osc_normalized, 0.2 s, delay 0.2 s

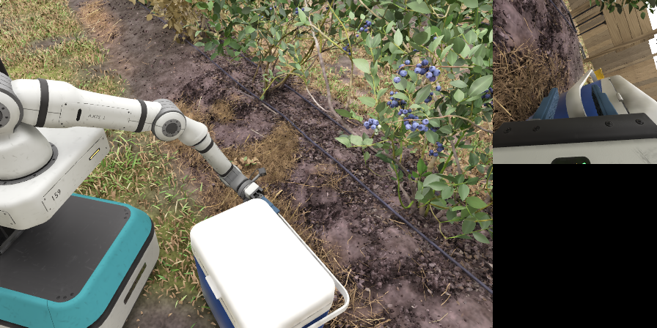R 641 297 226, 85 -51 -15, -5 -36 93, 55. Camera 741 -484 1119, -19 74 -65, 97 25 0

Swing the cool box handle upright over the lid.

[-0.004, 0.000, -0.005, 0.000, 0.000, 0.000, 0.49]
